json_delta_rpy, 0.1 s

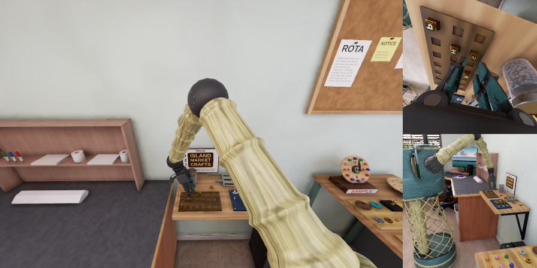R 767 -128 64, -9 -36 -93, 97 -25 0, 27. Base. Camera 139 -25 728, 88 -24 -41, -26 -96 0

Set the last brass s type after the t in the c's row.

{"arm": {"position": {"x": 0.2, "y": -0.3, "z": -3.2}}}
